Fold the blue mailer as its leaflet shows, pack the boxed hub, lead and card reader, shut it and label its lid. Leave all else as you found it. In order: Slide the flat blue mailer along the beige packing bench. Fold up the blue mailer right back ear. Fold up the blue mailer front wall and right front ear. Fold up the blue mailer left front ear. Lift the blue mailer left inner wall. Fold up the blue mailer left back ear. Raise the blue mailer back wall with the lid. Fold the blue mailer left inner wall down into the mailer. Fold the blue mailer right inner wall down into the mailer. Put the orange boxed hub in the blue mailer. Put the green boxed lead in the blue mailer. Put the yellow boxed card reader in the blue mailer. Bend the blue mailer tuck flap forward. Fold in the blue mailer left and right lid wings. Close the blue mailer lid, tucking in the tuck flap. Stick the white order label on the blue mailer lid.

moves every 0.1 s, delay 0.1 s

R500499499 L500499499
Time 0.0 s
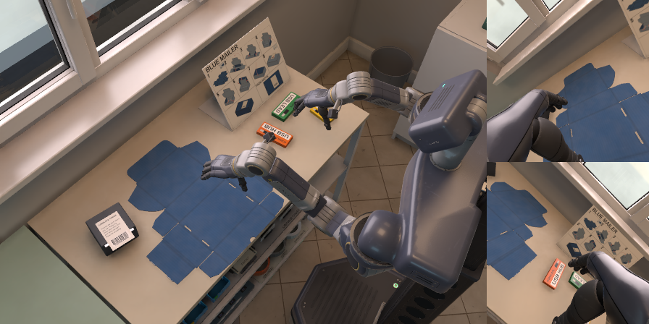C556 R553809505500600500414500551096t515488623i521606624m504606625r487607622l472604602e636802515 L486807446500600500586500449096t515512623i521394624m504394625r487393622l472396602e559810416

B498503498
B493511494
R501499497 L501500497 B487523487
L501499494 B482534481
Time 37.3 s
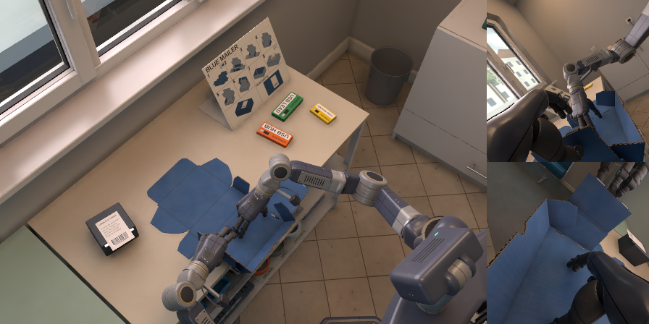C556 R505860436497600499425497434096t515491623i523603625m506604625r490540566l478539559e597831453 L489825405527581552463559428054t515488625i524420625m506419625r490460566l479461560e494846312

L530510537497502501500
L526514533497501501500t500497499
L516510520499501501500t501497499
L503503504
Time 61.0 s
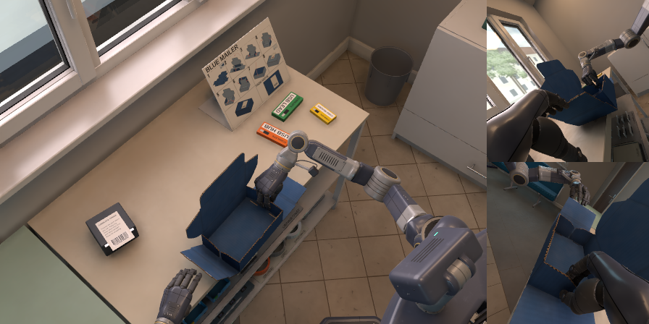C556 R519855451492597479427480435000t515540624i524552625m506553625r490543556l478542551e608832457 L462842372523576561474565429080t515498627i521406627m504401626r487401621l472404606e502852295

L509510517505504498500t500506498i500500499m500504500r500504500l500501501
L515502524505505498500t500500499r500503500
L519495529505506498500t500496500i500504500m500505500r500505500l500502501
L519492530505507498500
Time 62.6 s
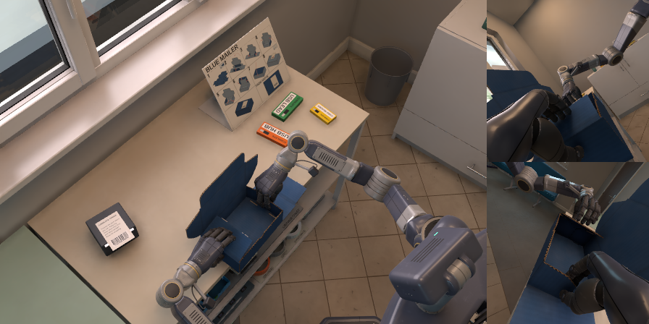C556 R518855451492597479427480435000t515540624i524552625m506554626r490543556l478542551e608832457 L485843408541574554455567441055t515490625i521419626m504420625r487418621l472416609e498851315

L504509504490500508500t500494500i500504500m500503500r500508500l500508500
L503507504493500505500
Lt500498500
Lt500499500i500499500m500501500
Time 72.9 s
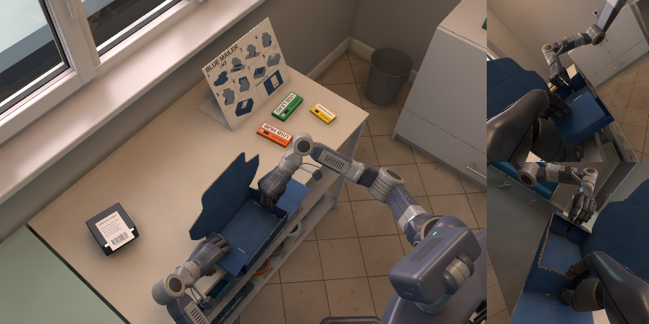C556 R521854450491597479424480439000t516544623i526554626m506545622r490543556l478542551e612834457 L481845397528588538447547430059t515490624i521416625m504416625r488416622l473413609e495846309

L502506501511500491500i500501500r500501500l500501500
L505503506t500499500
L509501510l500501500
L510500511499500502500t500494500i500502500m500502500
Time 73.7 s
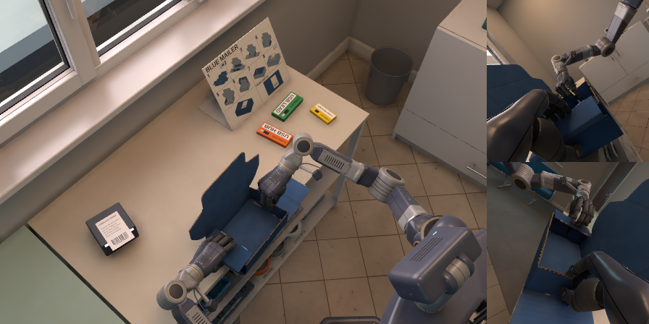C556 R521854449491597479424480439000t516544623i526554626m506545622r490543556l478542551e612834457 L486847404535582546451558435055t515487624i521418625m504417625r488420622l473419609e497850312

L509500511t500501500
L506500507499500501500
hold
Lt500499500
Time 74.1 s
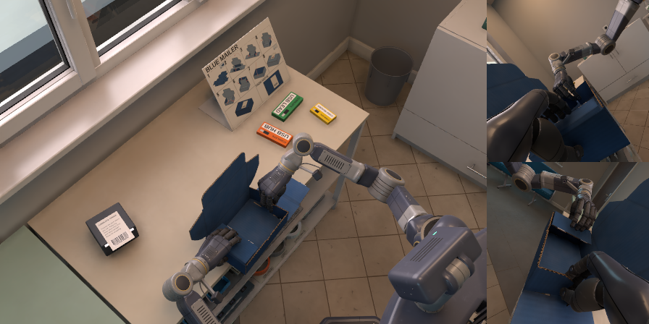C556 R521854449491597479424480439000t516544623i526554626m506545622r490543556l478542551e612834457 L489847408534583544450556434055t515489624i521419625m504419625r488418622l473416609e497850314

hold
Rt494514494i495484493m499496498 L501500500499500501500t500498500i500501500r500503500l500503500
Rt497526486i493478489m499490494r500499501 L502503501494500505500r500501500l500501500
Rt499532481i491475488m499487492r500499500 L504506502489499509500r500503500l500503500
Ri491475487 L505508502486499511500t500494500i500503500m500502500r500504500l500505500
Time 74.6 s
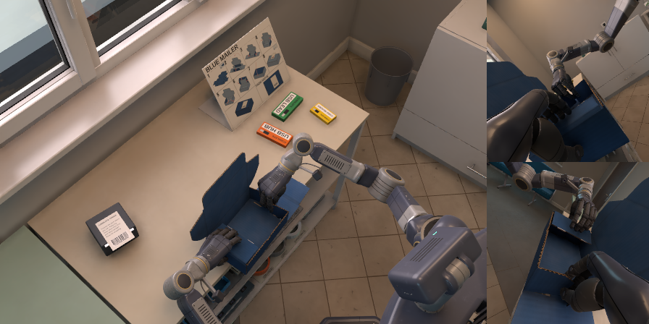C556 R521854449491597479424480439000t515545623i526553626m505544622r490543556l478542551e612834457 L489847408531586541448551432054t515488624i521419625m504419625r488420622l473418609e496848314

R501503500i492474486r500501499 L504509502486499511500t500493500i500504500e489483503
Rt500531481i491473486m499489492 L503509501488499509500t500493500i500504500m500503500r500504500l500504500
L502510500490499507500t500494499i500505499m500503499r500504500l500503500
L501511500492500506500t500494499i500505499m500504499r500504500l500503500
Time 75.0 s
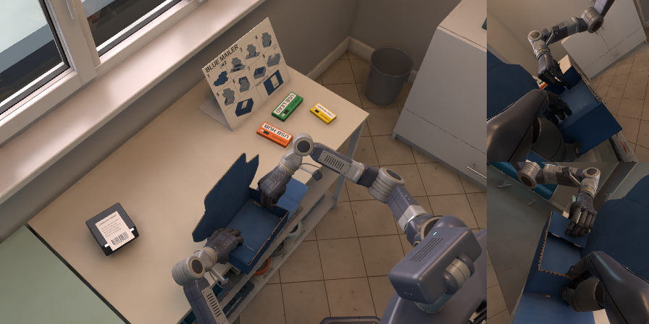C556 R521854449491597479424480439000t515545622i525553626m505543621r490543556l478542551e612834457 L490852408516596523443528423046t515483624i521422625m504421625r488424622l473423609e492842315

L500510500493500505500t500494499i500505500m500504500r500503500l500503500
L500509500494500504500t500494499m500503500r500503500l500503500
L500508499495500504500t500493499i500504500m500503500r500503500l500503500
L500507499496500504500t500492499i500505499m500504500r500503500l500503500
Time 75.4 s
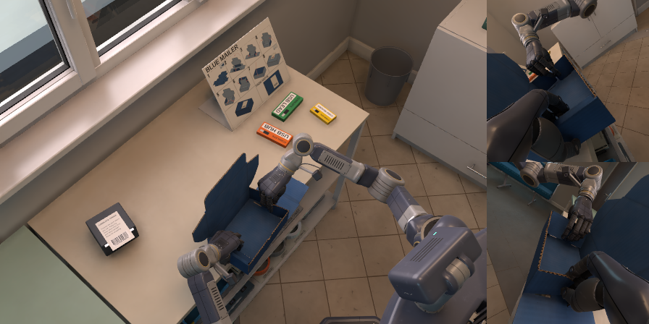C556 R520854449491597479424480439000t516545622i525553626m505543621r490543556l478542551e612834457 L489856407509599512442515420037t515478624i521427625m504426625r488429622l473427609e491840317

L501506499496500504500t501492499i499506499m500504500
L501506500495500504500t501491498i499506499m500504499r500503500l500503500
R502503500 L501504500495500503500t501490498i500506499m500503499
L500502499t500489498i500505499m500503499r500503500l500503500
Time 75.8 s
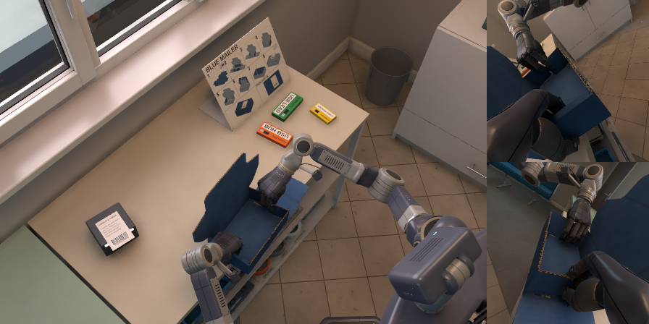C556 R520854449491597479424480439000t516545622i525553626m505543621r490543556l478542551e612834457 L489859406503600504441505419025t516472623i520434624m504431624r488433622l473431609e490837318

L500501499500500500500t500489498i500505499m500503500
L500500499502500499500t500490498i500505499m500503500r500502500l500502500
L499498498503500498500t500491498i500507499m500504500r500503500l500503500
L499498498504500498500t500490497i500507499m500504500r500503500l500503500
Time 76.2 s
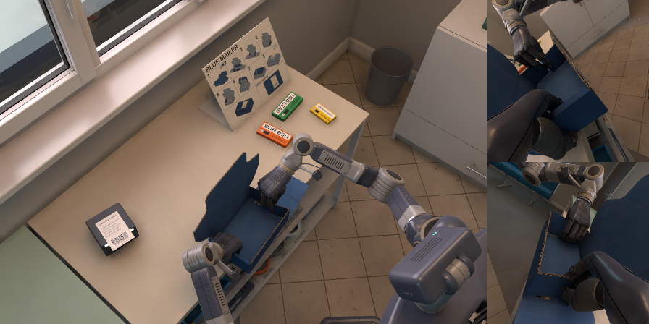C556 R521854449491597479424480439000t516545622i525553626m505543621r490543556l478542551e612834457 L488859406502600503441504419015t516466622i521437624m504434624r488435622l473433609e490838317

L499498498503500498500t500489496i500508498m500504499r500503500l500503500
L499498498503500498500t501489497i500508498m500504500r500503500l500503500
Rt499531482 L499499498503500498500t501489497i499508498m500504500r500503500l500503500
L499499498502500498500t501489496i499510497m500504499l500503500
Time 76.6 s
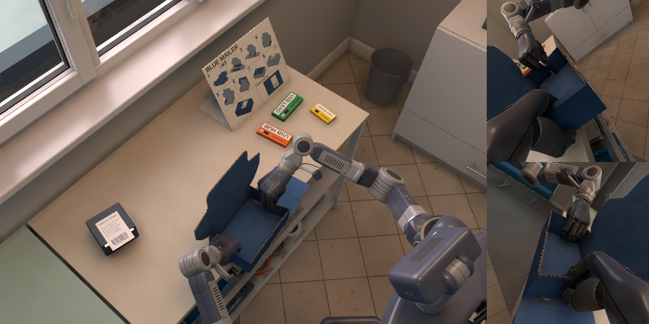C556 R521854450491597479424480439000t515546622i525553626m505543621r490543556l478542551e612834457 L488859405505600508442510419006t516460621i521440624m504439623r488439622l473437609e491840316

L499499498502500498500t501486495i499513496m500506498r500504500l500503500
L499500498502500499500t501485494i500514495r500505498
L498500497502500499500t501484494i500515495m501507498r500505498
Lt501482493i499516494m501508497r501505498l500502499
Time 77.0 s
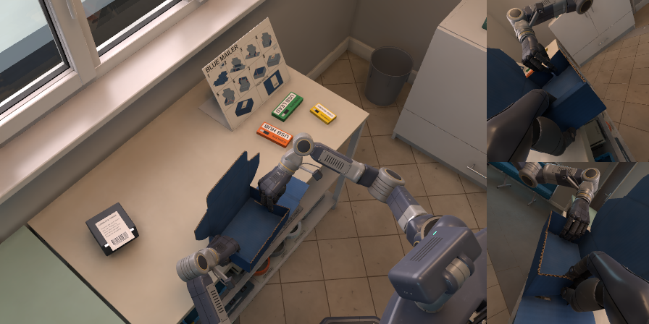C556 R521854450491597479424479439000t515545622i525553626m505543621r490543556l478542551e612834457 L488859405508599512442514420004t516460622i521441625m504440624r487441622l473439609e492841315

Lt501481492i498517494
Lt501479491i498517493m500509497
Lt502478490i499518492m500509496r500505498
Lt502477490i500519492m500510496l501501500
Lt502476488i500520491
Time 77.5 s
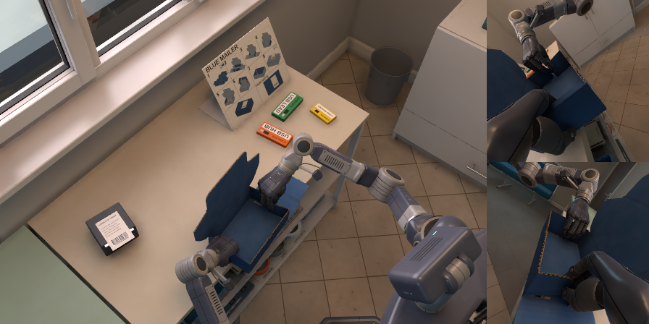C556 R521854450491597479424480439000t515545622i525553626m505543621r490543556l478542551e612834457 L488859405509599513441516420004t515460622i520441625m504441625r488441622l472440609e492842314

L499500499t502475488m501511495
L499503499t503474487i500521491r501506498
Ri490473485m499490493 L500506499499499501500e499499498
L500508499t504472486i501522490m500512494
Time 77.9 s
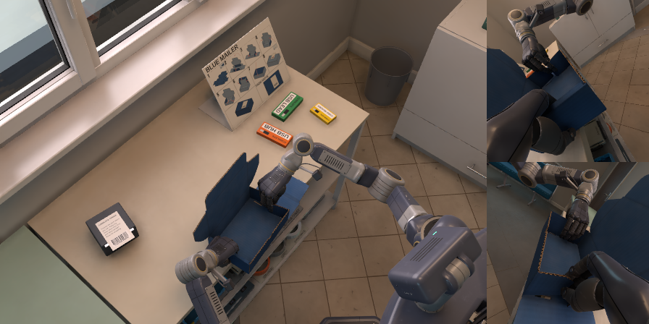C556 R520854449491597479424480439000t515545622i525553626m505543621r490543556l478542551e612834457 L487859405509599513442516420003t515460622i520442625m505442625r487442622l473440609e492842314

L500511499498500501500
L500514498497500501500t503471485l500502500
L500516498t504467481i497520491m501510496
L500516498
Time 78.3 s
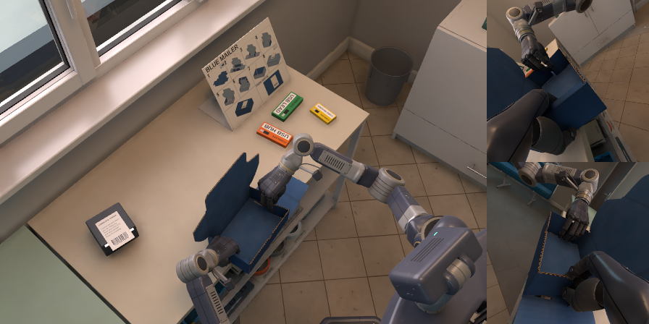C556 R521854449491597479423480439000t515545622i526553626m505543621r490543556l478542551e612834457 L487860405507599512442514420003t516460622i524442625m504442624r488442622l473440609e491841314

L501516498
hold
Lt503467481i491519491m500511495l499503499
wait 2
Rt498527485i491475487m499491494 L501515498t503470484i493519492m501510496
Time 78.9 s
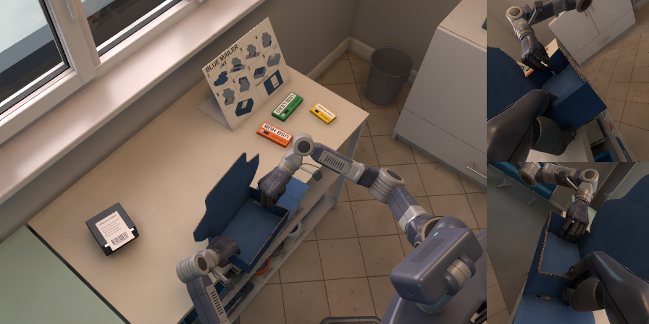C556 R521854449490597479423480439000t515545622i526553626m505543621r490543556l478542551e612834457 L487860405507599512442514420003t517459622i526442625m504442625r488441622l472440609e491841314

Rt496520490i492479490m500495497 L501514498t502477489i494515494m501508497r500505498
R501504500t494514494i493482492m500498499 L501513499t502482492i496513495m500506497r500504498l501502500
Rt495511495i494484493 L500512499t502486495i499511496m500506498
R501505500t496509496i493487494m501499499 L500511499498499501500t502488496i499510497m500505498r501503499
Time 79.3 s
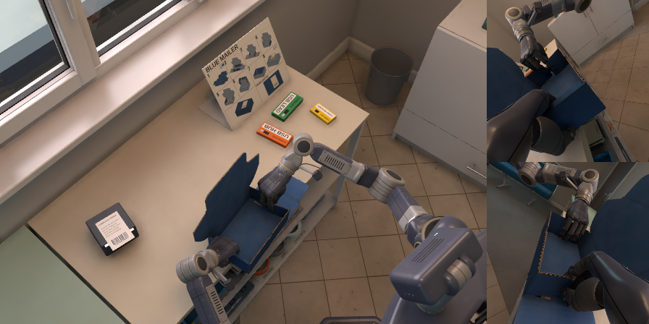C556 R520854449490597479424479439000t515545623i527553626m505543622r490543556l478542551e612834457 L487860404508599512441514420003t515459622i521441625m504441625r487441622l472440610e491841314

R502506500t496508497i494487495m500500499 L500510499t502490497i499509497
Rt496507497m500501500 Lt501491498i499508498m500504499r501502499
Rt496506498i498487495 Lt501492498i499507498
Rt496505498m500501501 Lr500502499
Ri496488495 Lt501492497i499506498m501503499
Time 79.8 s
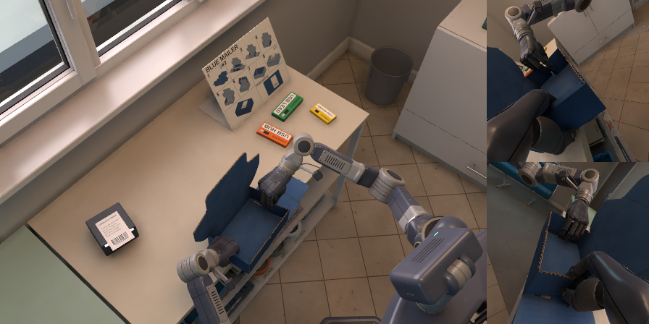C556 R521854450490597479424479439000t516545623i525554626m505544622r490543556l478542551e612835457 L488860405507599511441513420004t515461623i521442625m504441625r488441622l472441610e491841314

Rt496504498i496489496 L499509499t502489496i499507498m501504499
Lt503480491i499513495m501506497r500503499l501502499
Rt501508497m501503502 L500508500t503476489i499515494m500508497r500504499
L500507500t503482493i499512496m500506498r500503499
Rt500507498 L500505500t502488495i500508497m500504498r500502499l501501500
Rm500502501 L500504501t501496498i500503499m501501499r500501500l500501500
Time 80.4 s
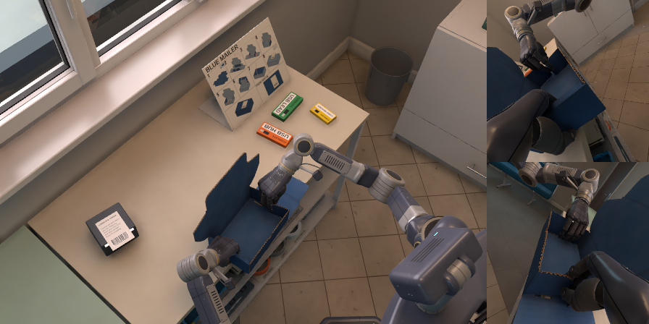C556 R521854450490597479424479439000t516545623i525555627m506545622r490543556l478542551e612835457 L488860405507599511441513420004t515461623i521442625m504442625r487442622l472441609e491841315

L501503501t500499500i500499500m501500500r500499500l500499500
L501502501t500501500i500498500m500498500r500498500l500498500
L501501501t500502500i500497500m500497500r500497500l500497500
Rt499506498m500501500 Lr500497500
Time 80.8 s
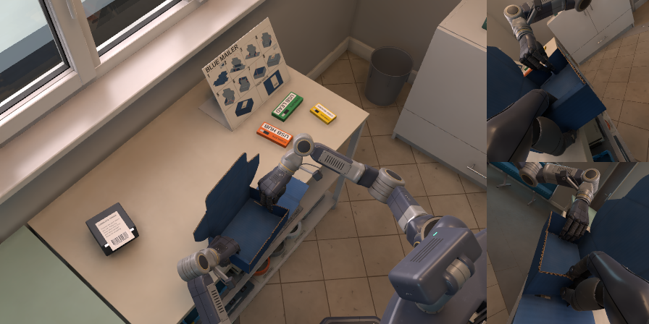C556 R520854450490597480424479439000t516545623i525555627m505545622r490543556l478542551e612835457 L488860405507599510442512420008t515463623i521441625m504440625r487440622l472440609e491841315

Ll500498500
hold
Li499500500
Lt500499499
hold
Lt500500499i500498500m500499500r500499500l500499500
L501501501m500498500
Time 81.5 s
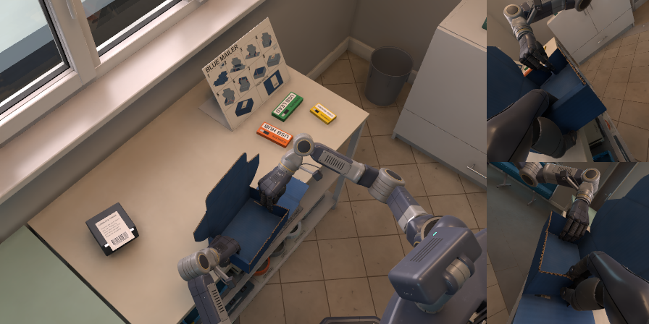C556 R521854450490597480424479439000t516545623i525555627m505545622r490543556l478542551e613835457 L488860405507599510442512420012t515465622i521438625m504438625r487438622l472437609e491841315

Lt500503500i500496500m500496500r500496500l500495500
L501500501t500505502i500495501m500496501l501495500
L501500502t500506502m500496501
L501500501t500506502i500497500
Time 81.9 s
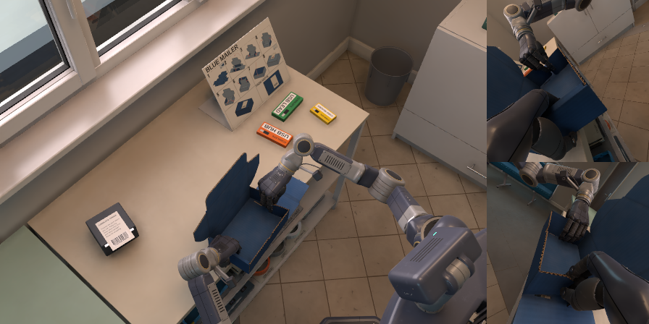C556 R521854450490597480424479439000t516545623i525555627m505545622r490543556l478542551e613835457 L488860406507599510442512420020t515468623i521433625m504434625r487434622l472432609e491841315

Lt500506502i501500500
Lt500506502i500501500m500501500
Lt500506501i500502500r501500500
Lt500507501m500502500
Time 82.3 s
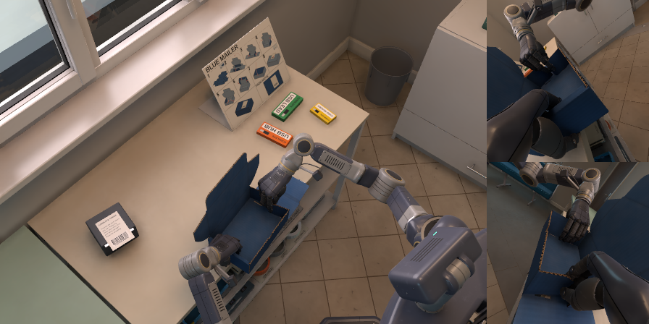C556 R521855450490597480424479439000t516545623i525555627m505545622r490543556l478542551e613835457 L488860406507599510442512420023t515470624i521432626m504432626r487433622l472432609e491841315

Lt500507501i500502500
Rt499507497i496487495m500499500 L500501499t500503501r500503500l500503500
Rt499510495i496485494 L500498498504499497500t500496499i500503499m500502499r500505500l500505500
Rm500498499 L501495498507498495500t501490497i500506498m500503498
L501494498507497495500t501485496i500508498m500504498r500503499
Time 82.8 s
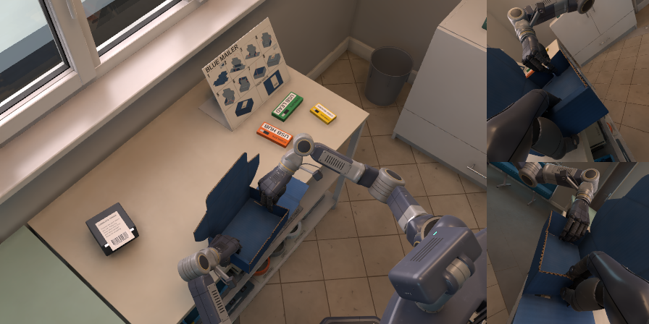C556 R521855450490597480424479439000t516545623i525554627m505544622r490543556l478542551e613835457 L489859406509599514443517420021t515470624i521434625m504434625r488436622l472435609e492842315

L501494498505498496500t501486496r500504499
L501496499503499498500t501489497m500502500l500502500
Lt501488496i500504499m500503500
hold
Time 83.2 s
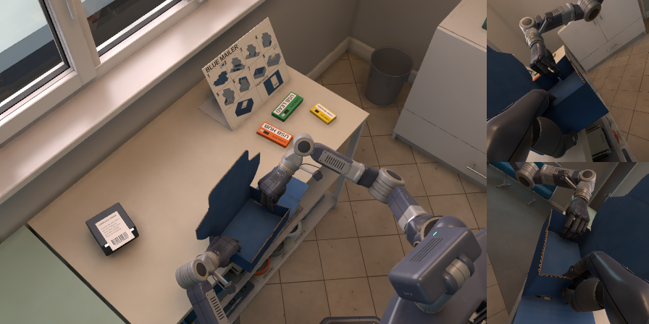C556 R521855450490597479424479439000t516545623i526553626m505544622r490543556l478542551e613835457 L489857405513597519445523420012t516466623i521439624m504438624r488439621l472437609e493845313

L499498499502499499500t501487496i500504499l500502499
L499498498m500502500
Lt500487496r500501500
L498498498t500486496i499504499l500501500
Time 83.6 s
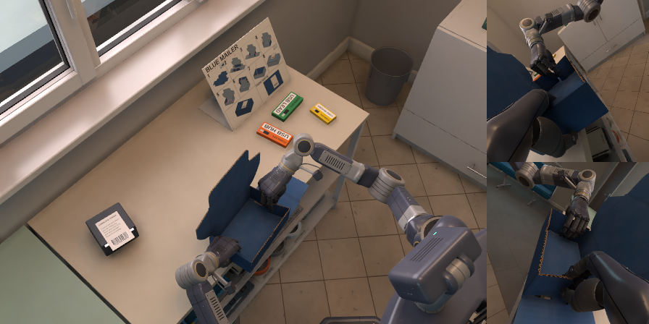C556 R521855450490597479424479439000t516545623i526553626m505544622r490543556l478542551e613835457 L489857405513597520445524420010t516465623i521441624m504440624r488440621l472437609e494845312

Lm500502499r500501500
Lr500502499
L498498499502499498500t500486495i500504499m500502499
R502505499499502499500 L494498502502501498500
